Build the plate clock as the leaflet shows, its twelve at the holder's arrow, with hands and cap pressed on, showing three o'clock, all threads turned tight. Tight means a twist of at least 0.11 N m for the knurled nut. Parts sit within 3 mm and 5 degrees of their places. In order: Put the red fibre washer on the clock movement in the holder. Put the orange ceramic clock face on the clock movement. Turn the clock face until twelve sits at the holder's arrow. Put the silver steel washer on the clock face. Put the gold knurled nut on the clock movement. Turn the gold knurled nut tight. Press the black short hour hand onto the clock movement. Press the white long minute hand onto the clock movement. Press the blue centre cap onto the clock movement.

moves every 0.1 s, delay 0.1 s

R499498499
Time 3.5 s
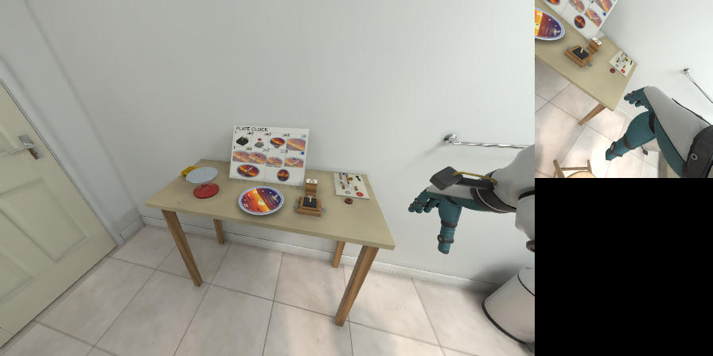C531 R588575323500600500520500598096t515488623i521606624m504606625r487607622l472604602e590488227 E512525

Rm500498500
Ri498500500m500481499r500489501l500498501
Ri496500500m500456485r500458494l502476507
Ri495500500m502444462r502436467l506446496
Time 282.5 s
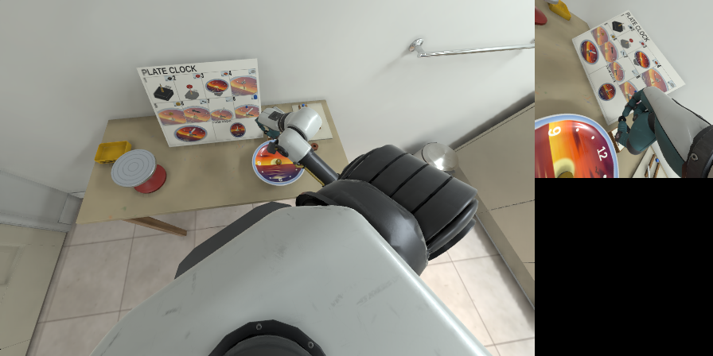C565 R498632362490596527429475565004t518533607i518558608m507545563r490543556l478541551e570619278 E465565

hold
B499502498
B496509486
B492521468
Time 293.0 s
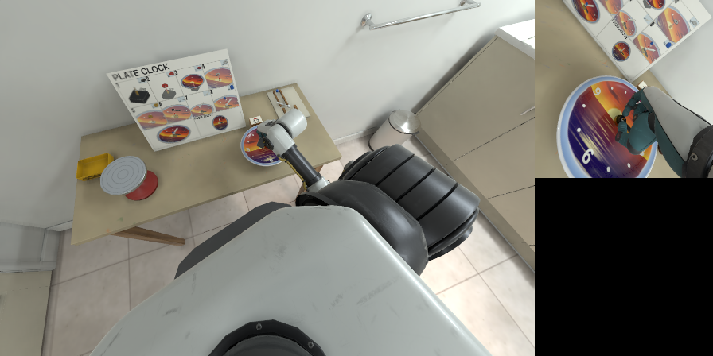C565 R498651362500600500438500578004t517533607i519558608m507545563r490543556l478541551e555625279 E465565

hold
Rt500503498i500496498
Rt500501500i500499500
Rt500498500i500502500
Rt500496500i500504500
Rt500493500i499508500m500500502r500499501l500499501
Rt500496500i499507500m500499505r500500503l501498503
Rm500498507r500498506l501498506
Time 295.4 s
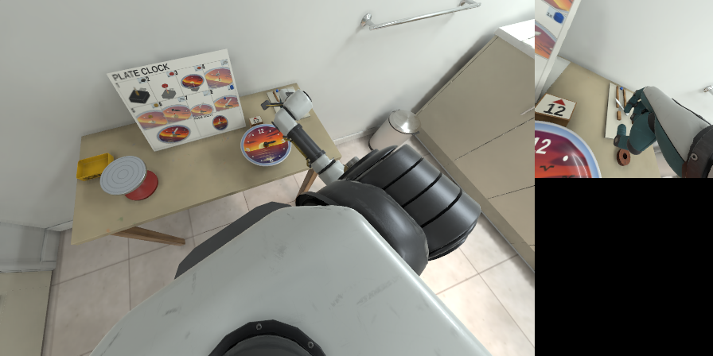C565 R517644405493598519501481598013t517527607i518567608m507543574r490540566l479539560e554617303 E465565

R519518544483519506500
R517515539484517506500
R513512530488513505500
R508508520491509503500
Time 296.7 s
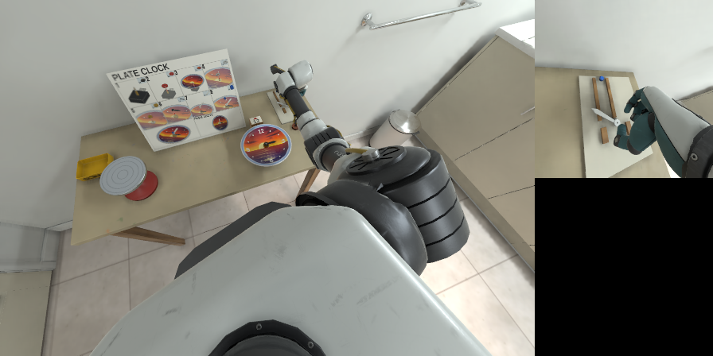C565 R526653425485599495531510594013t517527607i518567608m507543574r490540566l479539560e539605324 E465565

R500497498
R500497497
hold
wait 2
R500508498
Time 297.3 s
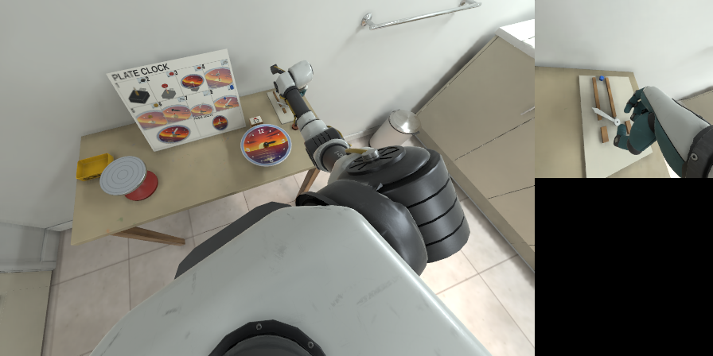C565 R526653425485599495531510594013t517527607i518567608m507543574r490540566l479539560e540605323 E465565

R501517497500499499500
R500521497
R500516498
R499511498501500500500
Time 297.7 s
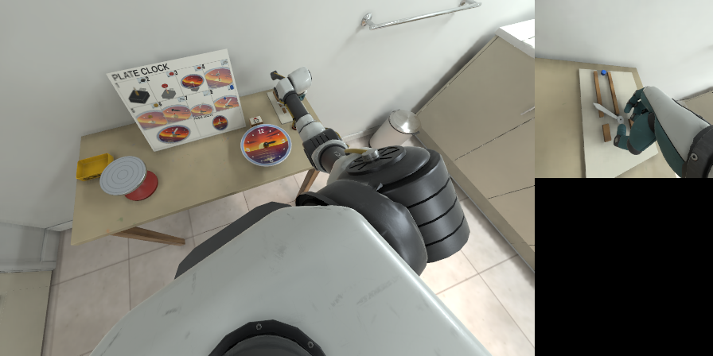C565 R526660424485599495531510595013t517527607i518567608m507543574r490540566l479539560e538606323 E465565

R500507498
hold
R500499499
hold
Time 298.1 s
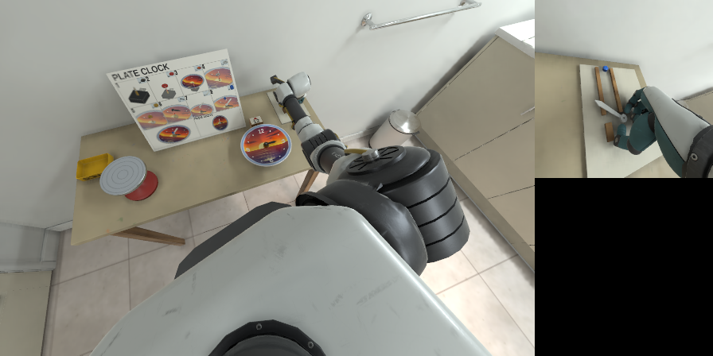C565 R526663424485599496531509595013t517527607i518567608m507543574r490540566l479539560e537606323 E465565

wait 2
Rt500505500i500495500
hold
Ri500495500
Rt501502500i501495500
Ri501495500
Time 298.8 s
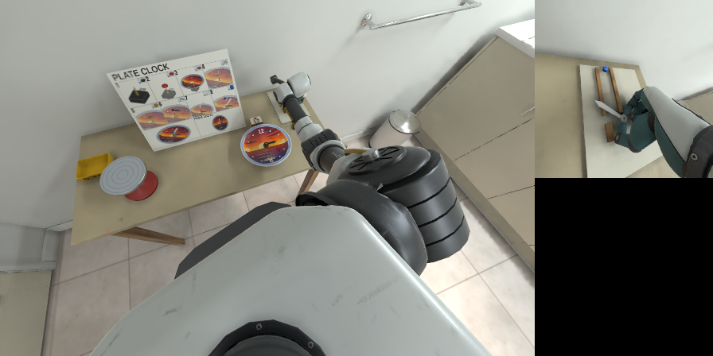C565 R526663424485599496531509595006t517532607i518562608m507543574r490540566l479539560e537606323 E465565

Rt501497500i501495500
Rt500498499i500499499
Rt500502498i500498498r500500499l500500499
Rt500506498i500496498m500500497r500500497l500500497
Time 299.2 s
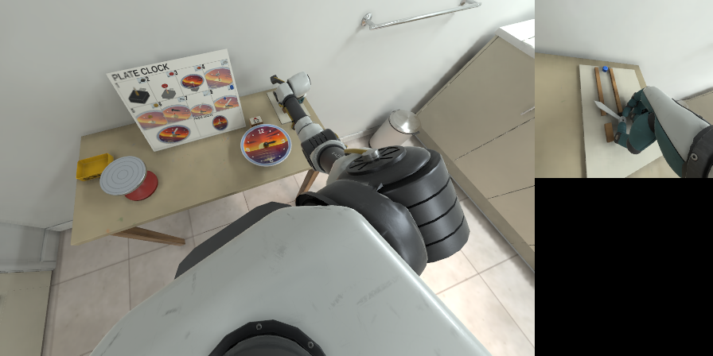C565 R526663424485599495531509595005t518530606i519558608m507543574r490540566l479539560e537606323 E465565

Rt500506498i501495498
Rm500500497r500500497
Ri501494497m500500497r500500497l501501498
R500497499m500500497l501501498
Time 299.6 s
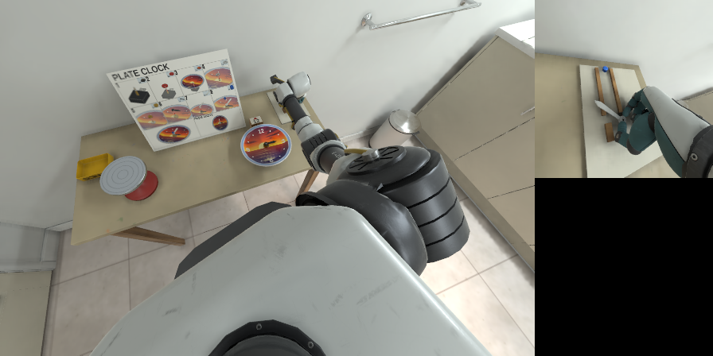C565 R526663424485599496531509595003t518532607i518558608m507543571r490540563l479539557e537606323 E465565

R500495499t500503498i501495497m500500497r500500497l501501498
R500488499i501496498m500500497r500500497l500500498
R500477498m500500497r500501498l500500498
R499465498m500501498
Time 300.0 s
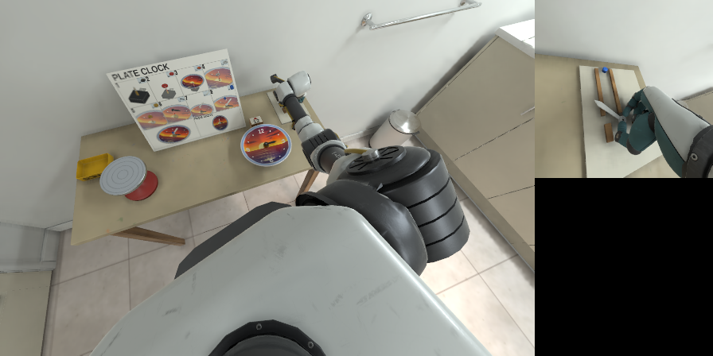C565 R526660424485599495531509595003t518533607i518558608m507543567r490540559l479540554e539606322 E465565

R499457498t500502498l500501499
R492458493501504500500r500501499
R480466483503511501500
R466477472505518503500i501495497r500501499
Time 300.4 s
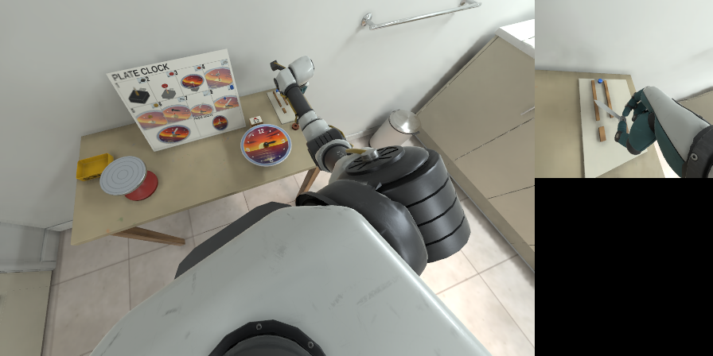C565 R524645423485599497534508594003t518533607i519559608m507544565r490541558l478541553e540607321 E465565

R458482467506522504500t500503498i501494497m500500499l500500499
R454486464507524504500t500504497m500501498r499501499
R453488464507524503500t499505497i501493496r499501498
R454490464507524503500t499506497i501492496
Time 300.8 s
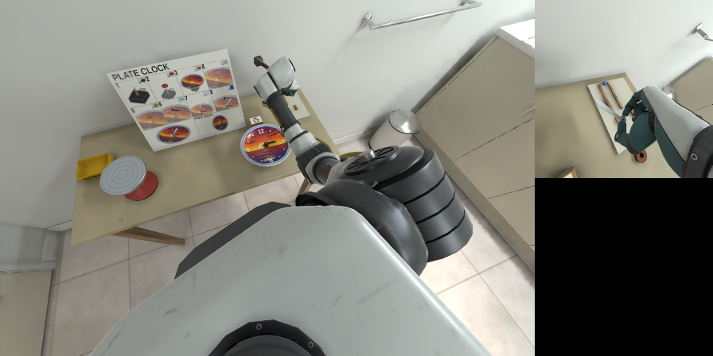C565 R508639411481598511560502580004t518533607i519559608m507545564r490542557l478541552e527615311 E465565

R453489464507525504500t500507496i502491495l500501499
R455489465507524504500i502491495m500500499r500501499
R457489467506523503500
R463491471505519503500
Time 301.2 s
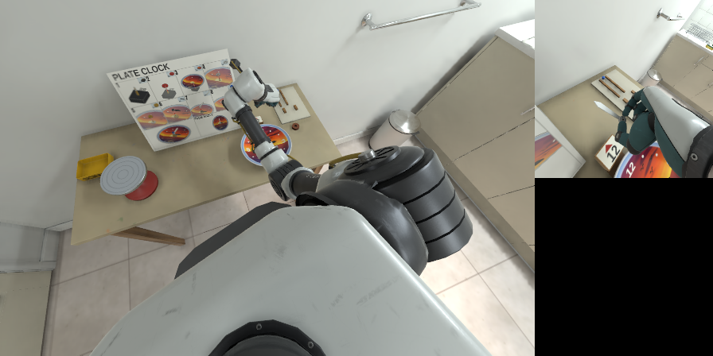C565 R491635398483595527583499556004t518533607i519558608m507545563r490543556l478542551e507616301 E465565

R472492478504514502500
R483495486503509501500
Rt500504497i501494496
Rt499502498i500495497
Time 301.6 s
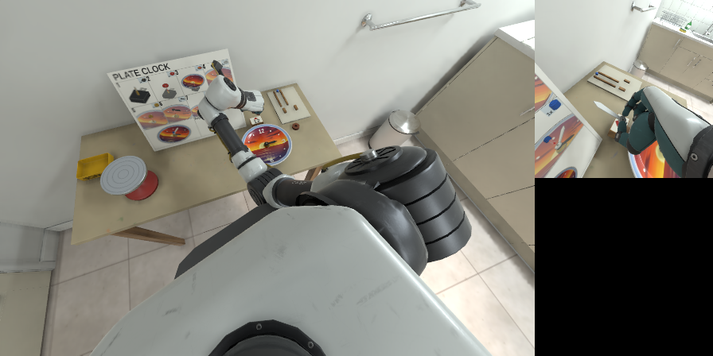C565 R482633391486593535592499540004t518533607i519558608m507545563r490543556l478542551e499615297 E465565

Rm500500501r500499501l501499501
Rt500502498m500499502
Ri501495498r500499502 B499501500
R499498498 B493504496
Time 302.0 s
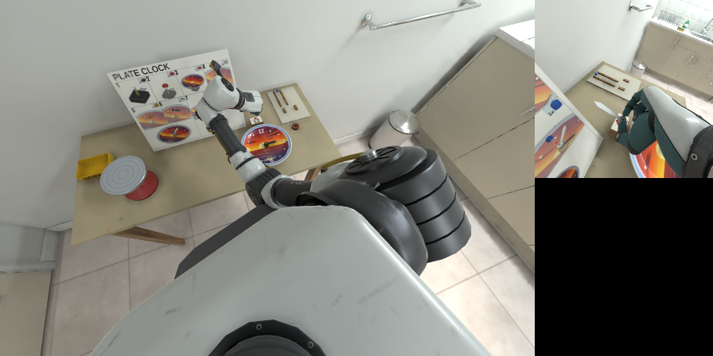C565 R481633391486593534592499540004t518533607i518558608m507545564r490542557l478541552e499615296 E465565

B481511490
B467518484
B457524479
B453526477
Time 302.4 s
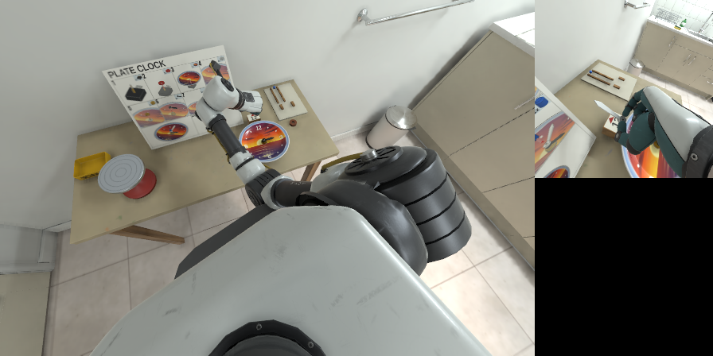C565 R482633389486593534592499540003t518533607i518558608m507544564r490542558l478541552e500615289 E465565

B455526477
B461522481
B474515486
R498502506499500500500 B488507493
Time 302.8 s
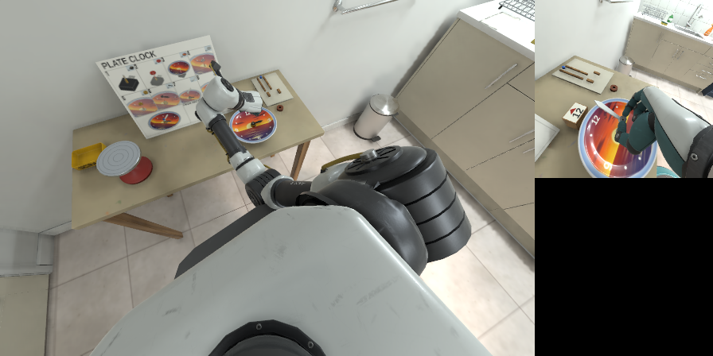C564 R481632392486593535592499540003t518533607i518558608m507544564r490542558l478541552e499615298 E465565

hold
hold
hold
hold
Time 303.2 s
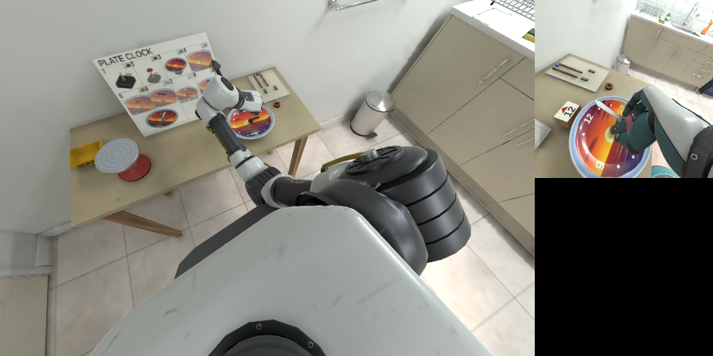C565 R481633391486593534592499540003t518533607i518558608m507544564r490542558l478541552e499615296 E465565

R500496494
hold
hold
hold
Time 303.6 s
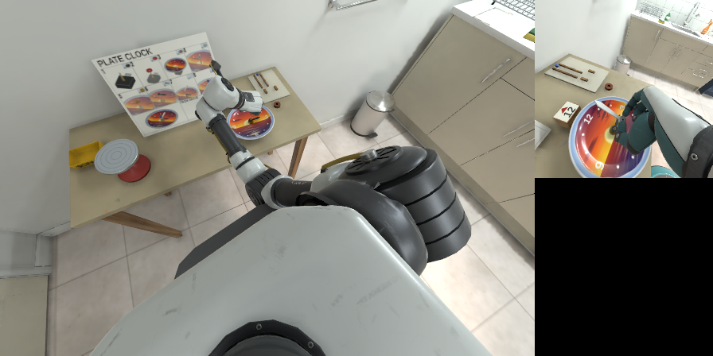C565 R481632391486593534592499540003t518533607i518558608m507544564r490542558l478541552e499615297 E465565

hold
hold
R500504500494499497500
R499511502488498494500
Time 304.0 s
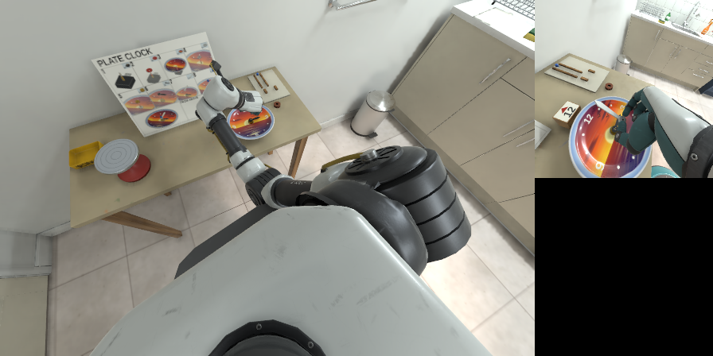C565 R481633391486593534592499540003t518533607i518558608m507544564r490542558l478541552e499614297 E465565

R499519505482496492500
R499524506479496491500
R500522504481496492500
R500517502486497494500t499503498i501494496
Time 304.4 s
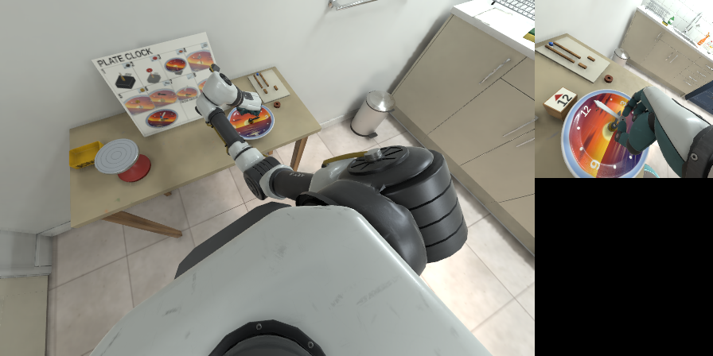C565 R481642393496600509590500544003t518533607i518558608m507544564r490542558l478541552e496608307 E465565

R500508499t499502499i501495497r500501499
R500501499498500499500
Rt499502498
Rr500500501l500500501
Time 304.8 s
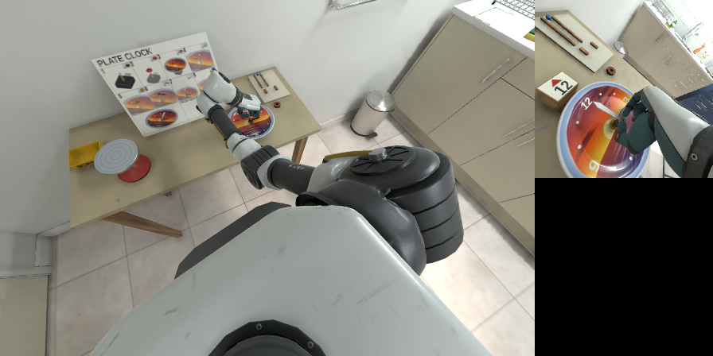C565 R482645393500600500589500546004t517532607i518558608m507544564r490543557l478541552e496606310 E465565

hold
hold
hold
hold
hold
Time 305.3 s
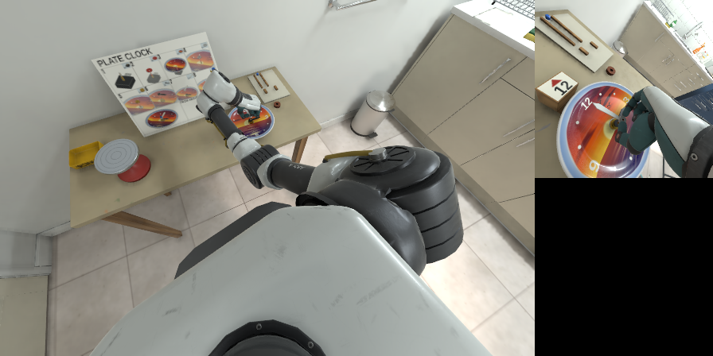C565 R482645393500600500589500546004t517532607i518558608m507544564r490543558l478541553e496606310 E465565

R500499498500501500500
R499499497500504499500
R498499498500505499500
hold
R499499499
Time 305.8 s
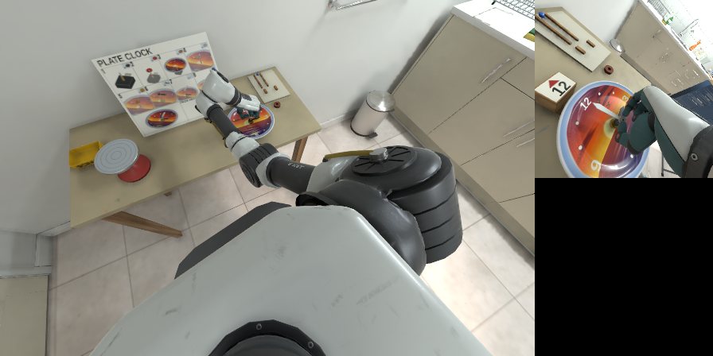C565 R481646393501600500591500542004t517532607i518558608m507544564r490543558l478541553e495604310 E465565

R500501498
R500503498
R500503498
R500503499
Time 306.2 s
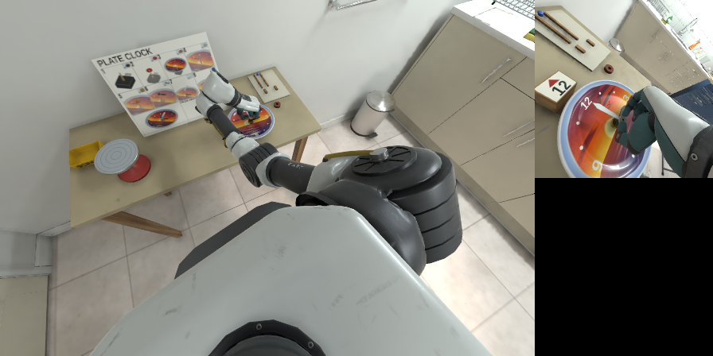C565 R481647392501600500591500542004t517532607i518558608m507544564r490543558l478541553e495605310 E465565

R500503499
R500503499
R500503499
hold
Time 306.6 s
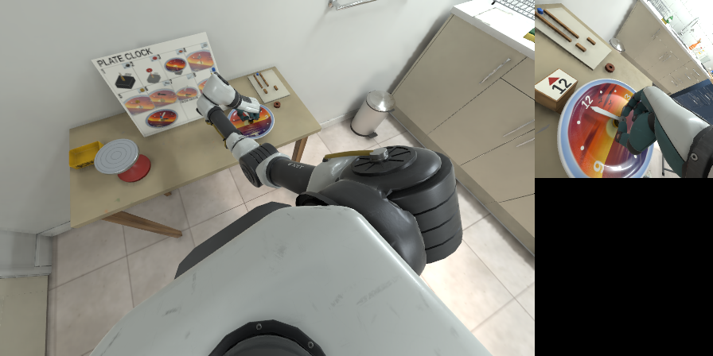C565 R481649393501600500591500542003t517533607i518558608m507544564r490543558l478541553e495605310 E465565

R500500499t501503498
hold
Rt501502498
Rt501503498r500500499
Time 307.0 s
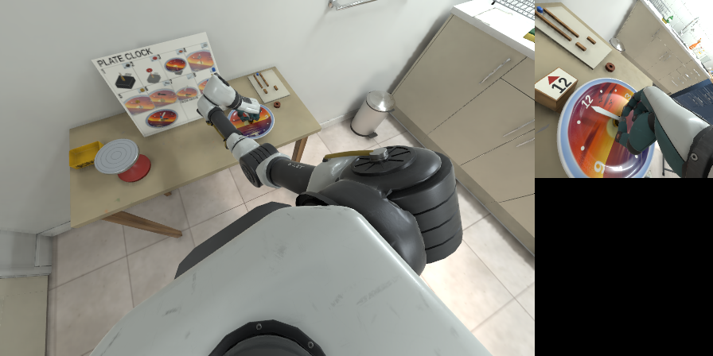C565 R481649393501600500591500542003t517533607i518558608m507544564r490543558l478541553e495605310 E465565

Rt501504498i501494497m500501499l501500499
Rt501505497i501493496r500500498
Rt501507496i502492495l500500499
R500500498t501510495i502489494
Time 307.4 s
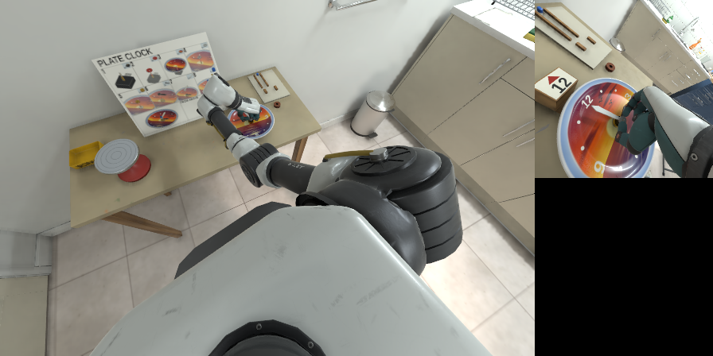C565 R481649393501600500591500542004t517533607i518558608m507545564r490542557l479541552e495605310 E465565

Rm500500499
R500501498r500501499l500501499
Rt501510494
hold
hold
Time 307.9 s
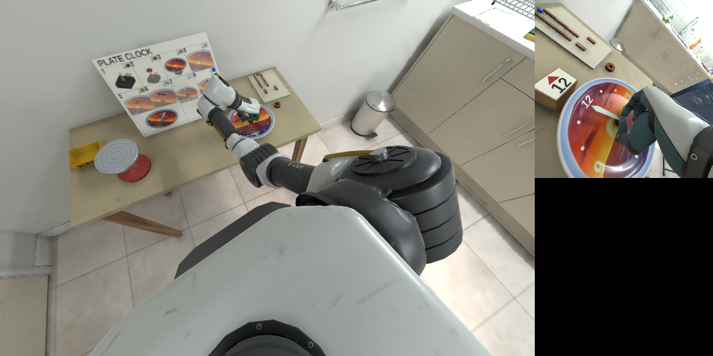C565 R481649393500600500591500542004t517533607i518558608m507545563r490543556l478542551e495605310 E465565

hold
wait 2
R500501498500504500500
R500501498500507500500
R500501498500509500500
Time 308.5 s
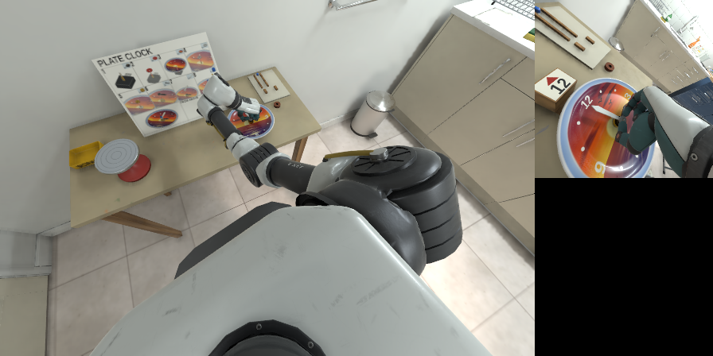C565 R481649393500600500593500538004t517533607i518558608m507545563r490543556l478542551e495604311 E465565

R500501497500508500500
R500500498500505500500
hold
hold
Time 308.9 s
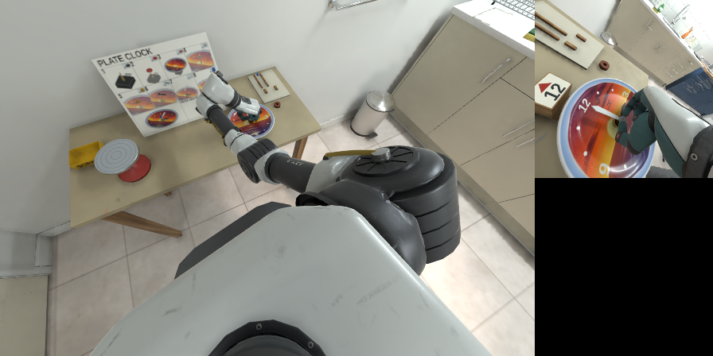C565 R481649393500600501595500531004t517533607i518558608m507545563r490543556l478542551e494602313 E465565

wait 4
R500502497
R500504497
R500505497
R500506497
R500507497
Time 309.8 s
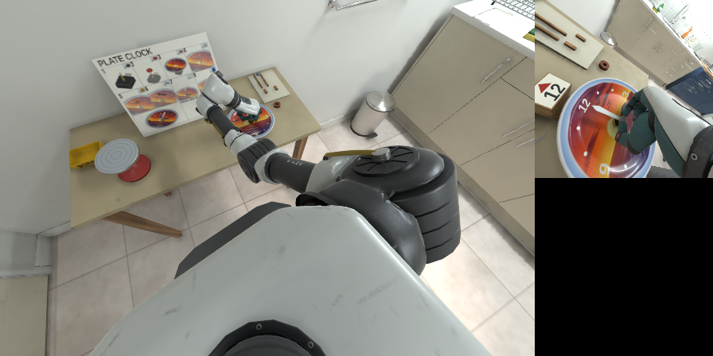C565 R481649393500600501595500531004t517533606i518559608m507545563r490543556l478542551e494602313 E465565

R500509497
R500510496
R501511496
hold
hold
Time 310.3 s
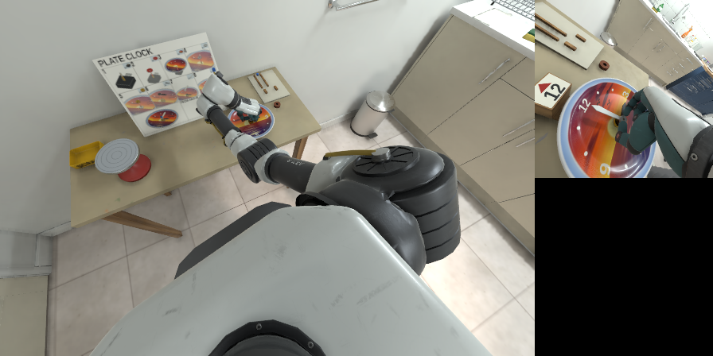C565 R481650393500600502595500531004t517533606i518559607m507545563r490543556l478542551e494602313 E465565

R501511496t501512494i502487494
R501512496t502514493i503485493
R501514496
Rt502515493
R501514496
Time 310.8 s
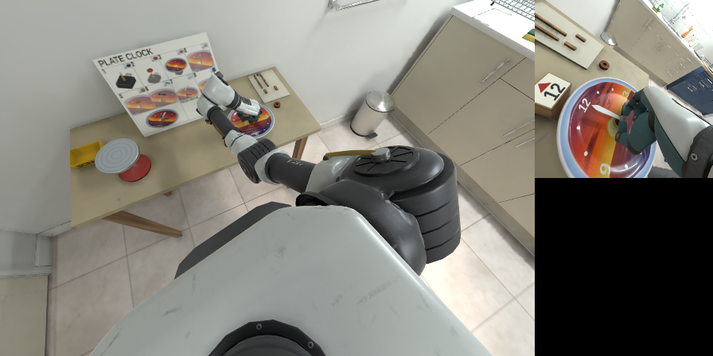C564 R481650393500600502595499531004t518533606i518559607m507545563r490543556l478542551e494603313 E465565

hold
hold
R501516496t502517491i504482491
Rt502518490i504482490
R501517495
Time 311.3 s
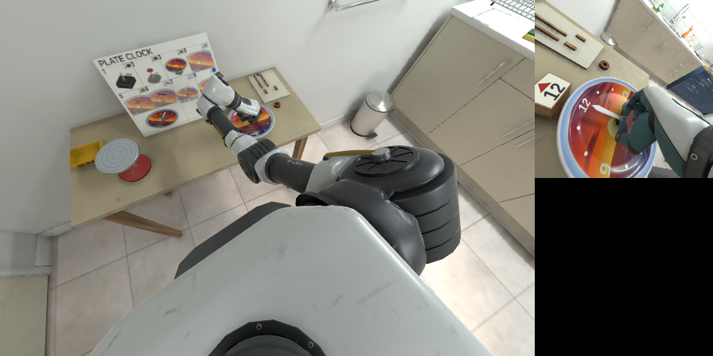C564 R481650393500600502595499531004t518533605i518559607m507545563r490543556l478542551e494603314 E465565

R501518495
Rt502518491
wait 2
R501513496t502514494i503484494
R501508497t501511495i502487495
R501504497t501509497i502489497
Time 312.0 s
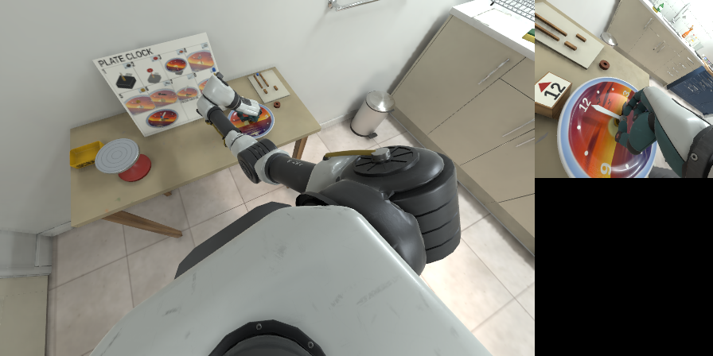C564 R481650393500600502595500531004t518533605i518559607m507545563r490543556l478542551e494602313 E465565

R500500498t501508497i502490497
R500498498t501507497i502491497
R500497499t501506497i501492497
R500497499i500493497
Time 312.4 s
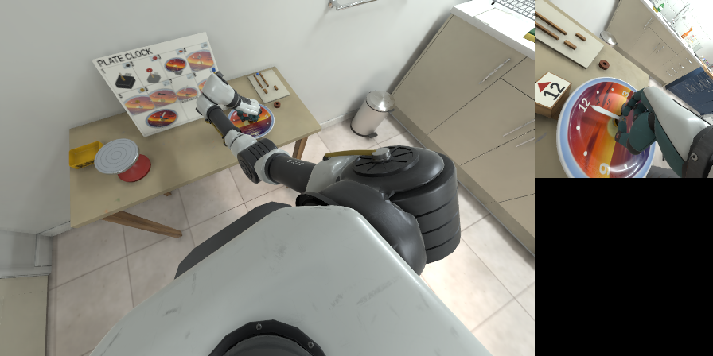C565 R481650392500600500595500531004t518533607i519558608m507545563r490543556l478542551e494602312 E465565

Rt500505497i500494497
Rt501503498i501496498
Rt500501499i500497499m500500502r500499501l501499501
Rm500499503r500499503l501499502
Rt500502498m500499504l501498503
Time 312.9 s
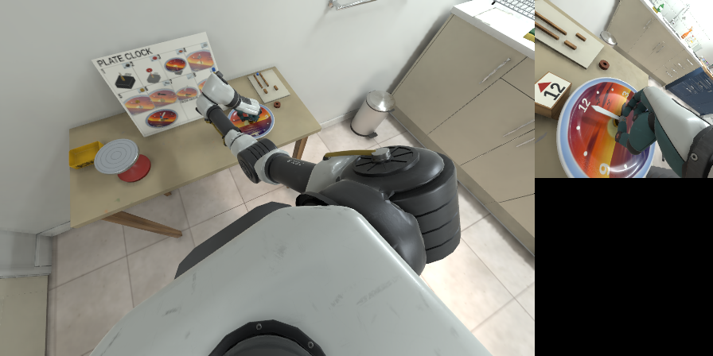C565 R482649392500600500595500531004t518532607i518558608m507545564r490542557l478541552e494602312 E465565

Rr500499503
Rt500501499i500499499m500500501r500499500l500500501
Rt500500501i500499500m500501498r500500498l500501499
Rt500498500i500502500m500500498r500500498
Rt500495500i499505500m500500498r500501499
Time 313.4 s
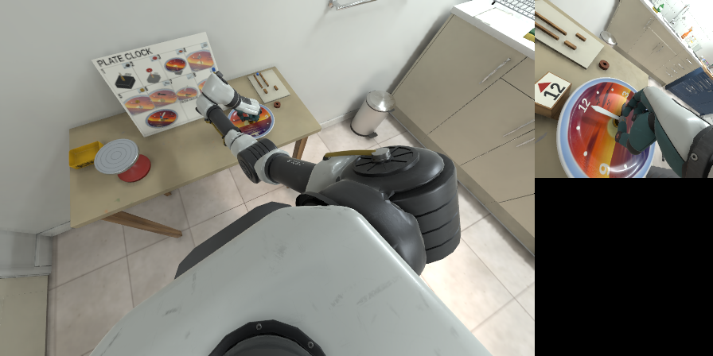C565 R482649392500600500595500531004t518532607i518558608m507545565r490542558l478541553e494602312 E465565

Rt499490499i498512499m500499502r500500502l500499501
Rt498482504i497522504m500499505r500499504l501498503
Rt498480513i497527516m500500506r500499504l500499502
Rt499474516i499532516m499500506r500500504l500500502
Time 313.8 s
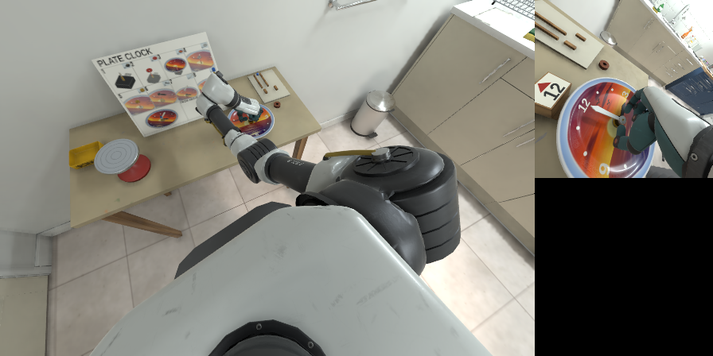C565 R482649392500600500595500531025t516519609i516575611m507543568r490541560l479540554e494602312 E465565

Rt502472511i500525510m499500505r499501503l500500502
Rt501481505i502521501r500500502
Rt499489500i501508498m500500502r500500502l500500502
Ri500503499l500500502
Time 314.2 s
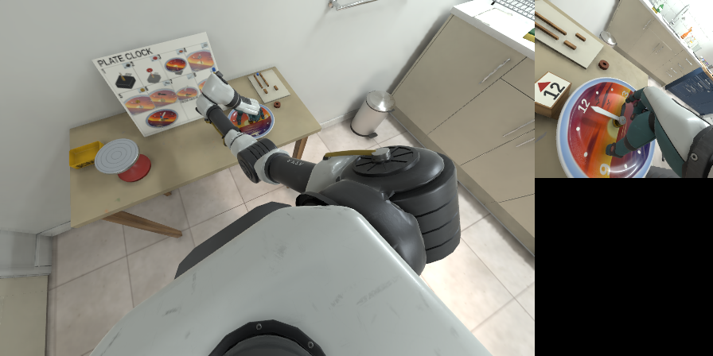C565 R482649392500600500595500531069t517489624i516605624m506543574r490541564l478540557e494602312 E465565

Ri499500500
Rr500499501
Rl501500501
Rr500499501
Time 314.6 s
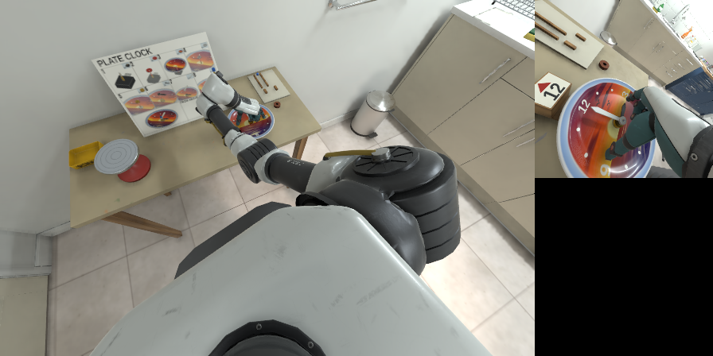C565 R482649392500600500595500531072t515488623i515606624m506543574r490541565l478540558e494602312 E465565

hold
Rl500499501
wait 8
R501492499500499500500
R503481501501497499500
R508476505502490498500
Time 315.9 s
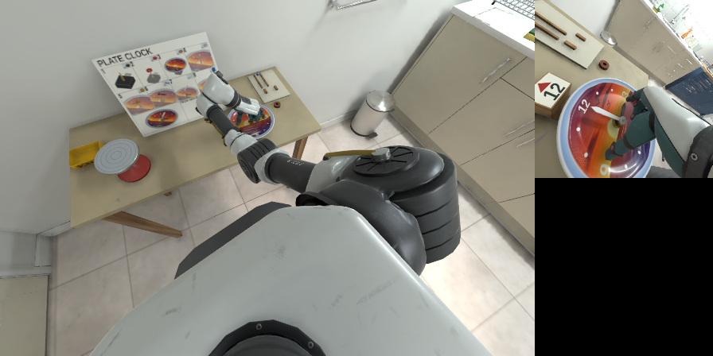C565 R482648392500600500595500531072t515488623i515606624m506543574r490540566l479539560e494603312 E465565

R515480511504482497500
R521487515505476495500
R523490517506474495500
R523491517506473495500
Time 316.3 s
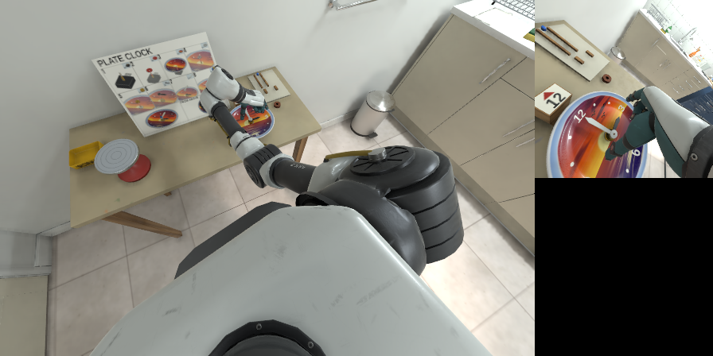C565 R488641398505600506584493554072t515488623i515606624m506543574r490540566l479539560e501609309 E465565

R523491517506473495500
R524491517506473495500
R524491517506473495500
R524491517506473495500
